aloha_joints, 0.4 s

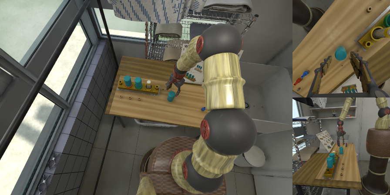R joints -2 24 41 90 1 25 50, 557 19 153, 0 1 -100, 76 65 0, 68. Torso joints 400. Base. Camera 41 194 1070, 44 2 -90, 5 -100 0
[-0.031, 0.422, 0.717, 1.572, 0.021, 0.429, 0.871, 0.51, 0.400, 0.000, 0.000, 0.000]

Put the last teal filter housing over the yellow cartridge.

[-0.026, 0.448, 0.727, 1.560, 0.010, 0.406, 0.868, 0.51, 0.400, 0.000, 0.000, 0.000]
